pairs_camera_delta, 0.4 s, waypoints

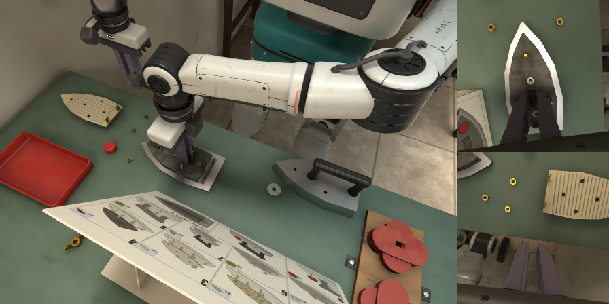R -247 -187 717, -3 52 86, -91 -36 18, 13. L -101 9 628, -4 52 86, 41 -77 49, 14. Base. Camera 580, 4 -52 -86

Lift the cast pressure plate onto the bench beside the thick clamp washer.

R: position x=+0 y=+0 z=+0 | L: position x=+2 y=-27 z=-45 grip=-14 | base forward=+0 left=+0 turn_left=+0.0
